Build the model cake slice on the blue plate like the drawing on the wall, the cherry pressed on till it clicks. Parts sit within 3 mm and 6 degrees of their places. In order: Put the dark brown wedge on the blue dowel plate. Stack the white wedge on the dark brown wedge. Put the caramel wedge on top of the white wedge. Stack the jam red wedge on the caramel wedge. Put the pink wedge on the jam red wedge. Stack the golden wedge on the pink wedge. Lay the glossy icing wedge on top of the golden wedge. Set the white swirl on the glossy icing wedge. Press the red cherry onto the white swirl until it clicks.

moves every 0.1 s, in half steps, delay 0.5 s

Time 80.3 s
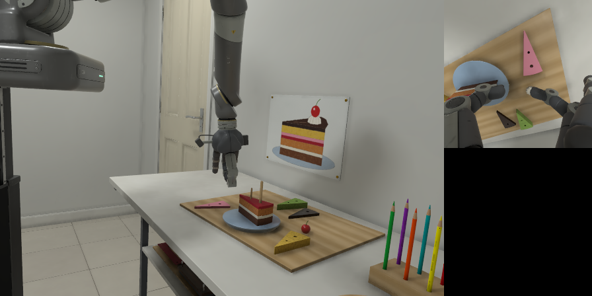C509 R510569506509600503487498599046t500464658i530624657m500533660r470622659e492425440

R499520502
R500510500
hold
hold
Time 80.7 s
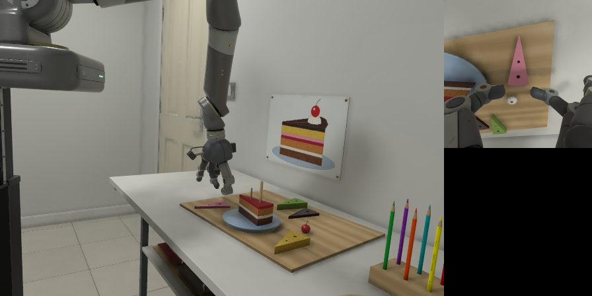C509 R503579515514599509458498591046t500464658i530624657m500533660r470622659e492431449

hold
hold
hold
R495510497
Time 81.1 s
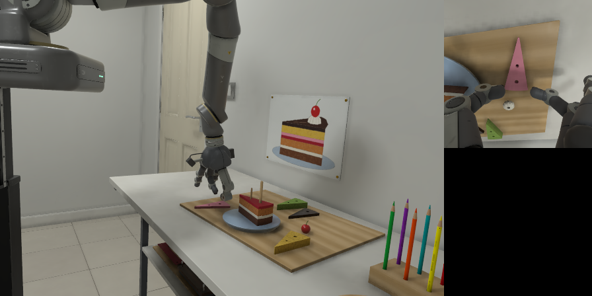C509 R503583516514599509456498590046t500464658i530624657m500533660r470622659e492435452

R491520495
R494526494
R497526496
R498522499
R500514500
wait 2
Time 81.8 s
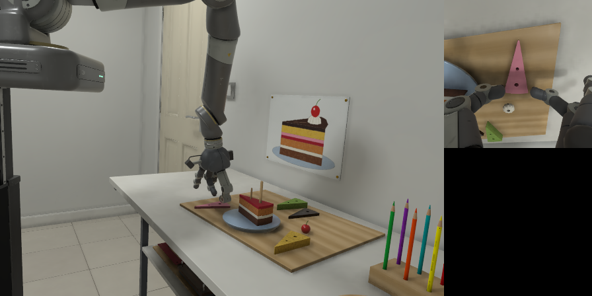C509 R502586515514599509456498590046t500464658i530624657m500533660r470622659e493436452

hold
R500500500
hold
hold
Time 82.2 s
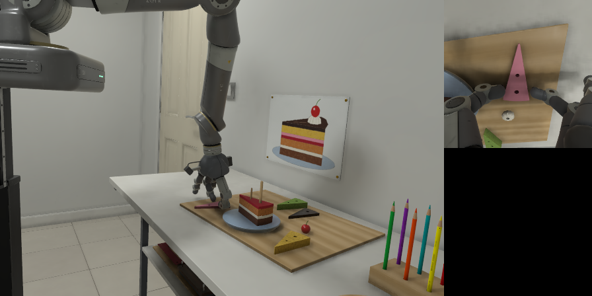C509 R502590515514599509456498590046t500464658i530624657m500533660r470622659e493440453

Rt500504500m500495500r500503497
hold
Rm500495500
Rt500506500m500495500r500503497
Rt500502500m500499500
Rt500504498i500498502m500494497r500502498
Rt500507496i500496504m500487494r500499501
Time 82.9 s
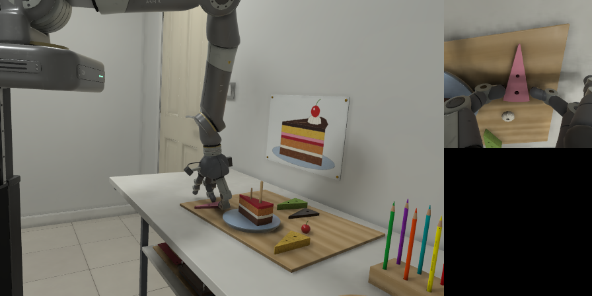C509 R502590515514599510456498590043t500465658i530624657m500531660r470622660e493440453

Rt500511495i500493506m500481491r500495504
Ri500492506r500493505
Rt500512495i500492506m500480491r500492506
Rt500513494i500492506r500492506
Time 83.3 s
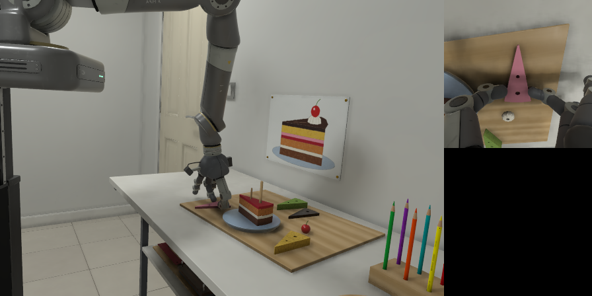C509 R502590515514599510456498590037t500468659i530624657m500529661r470621661e493440453

Ri500492505m500480491r500492505
Ri500492505m500479490r500494504
R500494500502502501500i500492505r500498501
R500482500502504501500i500492505r500496502
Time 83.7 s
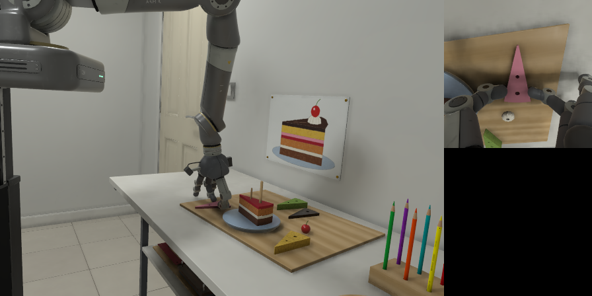C509 R502590515514599510456498590037t500468659i530617663m500528660r470614666e493440453

R501466498500510500500i500492505r500497502
R503452495498520499500i500491504r500496502
R507440492500532500500r500497502e494460483
R512432486500540500500e492452473
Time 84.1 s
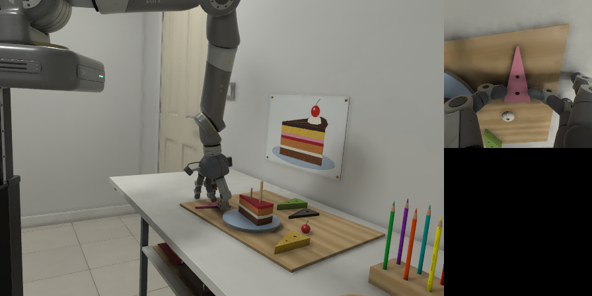C509 R502590515514599510456498590037t500468659i530608669m500528660r470606671e493440453

R519430474499546502500e490452472
R523432467499548502500e490452469
R530438462498550499500i500499501r500501499e490456465
R534448455497550501500
